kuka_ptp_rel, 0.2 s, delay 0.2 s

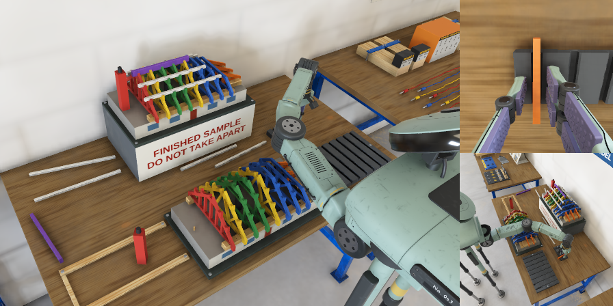R joints 2 97 89 55 85 95 123, 805 -328 46, 0 0 -100, 1 100 0, 24. Torso joints 616. Base. Camera -60 701 1062, 57 -46 -68, -58 -81 7

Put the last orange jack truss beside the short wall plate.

GRIP(0.0)
